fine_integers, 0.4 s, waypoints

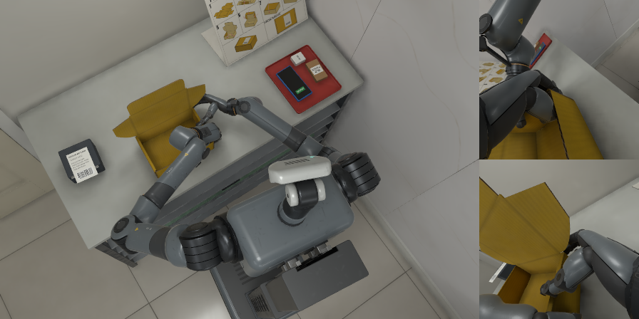R 595 44 74, -11 95 -29, 99 8 -12, 82, tips 23 -4 123, 28 95 125, 6 95 124, -17 95 121. L 488 29 32, 17 1 -99, -11 99 -1, 5, tips 16 -39 122, 25 -60 124, 6 -61 124, -14 -62 120. Base. Camera -85 245 1572, 28 -18 -94, -44 -90 4
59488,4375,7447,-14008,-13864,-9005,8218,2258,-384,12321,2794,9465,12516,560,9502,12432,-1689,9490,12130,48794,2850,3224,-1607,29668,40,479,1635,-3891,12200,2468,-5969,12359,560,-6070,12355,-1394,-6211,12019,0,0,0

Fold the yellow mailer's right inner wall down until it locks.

59390,4359,6827,-14012,-13962,-9051,6687,1056,88,12318,2796,9458,12520,560,9528,12432,-1734,9542,12131,48820,2803,3483,-1621,29595,-50,625,1627,-3757,12214,2469,-6090,12383,560,-6177,12364,-1394,-6354,12030,-3,0,5
